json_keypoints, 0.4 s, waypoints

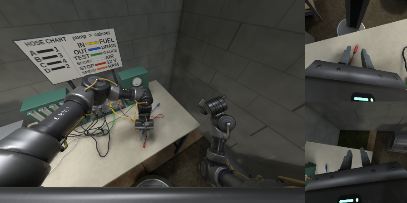R 547 -338 187, 57 -23 -79, -60 -77 -21, 25. L 386 50 82, -58 0 -81, -1 100 1, 31. Base. Head 0 48. Camera 129 0 717, 67 0 -74, 0 -100 0
{"right": {"points": [479.2, -309.9, 281.6, 561.0, -320.2, 191.4, 533.6, -355.0, 182.0]}, "left": {"points": [456.2, 50.5, 179.1, 386.0, 76.0, 81.8, 386.7, 24.7, 81.3]}, "base": [0.0, 0.0, 0.000], "head": [0.001, 0.838]}

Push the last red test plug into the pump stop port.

{"right": {"points": [479.0, -309.7, 281.4, 560.7, -319.9, 191.2, 533.4, -354.8, 181.7]}, "left": {"points": [447.1, 42.8, 156.4, 383.3, 79.8, 58.4, 374.5, 29.3, 58.4]}}
